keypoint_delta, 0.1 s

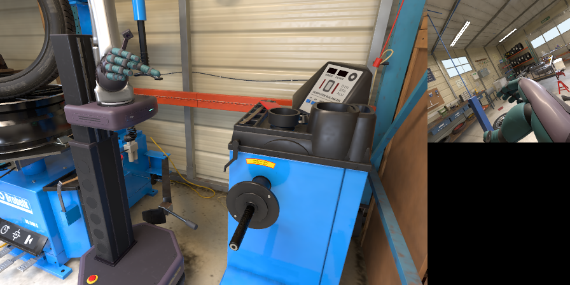R -163 57 612, 87 20 -45, -35 -40 -85, 70, tips 15 4 125, 21 88 126, 4 91 125, -12 91 122, -27 91 108. Camera 1304, 0 38 93, 100 0 0

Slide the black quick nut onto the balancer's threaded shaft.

R561498510485519501519524535t500512500i500490500m500488500r500488500l500487501
